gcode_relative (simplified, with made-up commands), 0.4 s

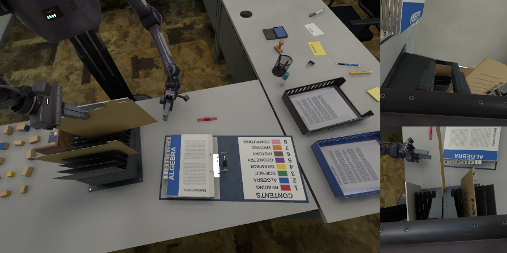R 566 -84 1166, 4 49 -87, 92 -36 -16, 1. L 523 157 870, 78 -62 9, 7 22 97, 26. Base. Camera 982 62 1616, -41 20 -89, 52 85 -5

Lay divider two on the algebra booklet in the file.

T1 G91 G1 X33.0 Y56.3 Z73.5 A11.4 B-5.1 C-3.8 S0.0
T2 G91 G1 X-41.5 Y35.4 Z72.8 A-10.3 B-1.4 C10.3 S26.3
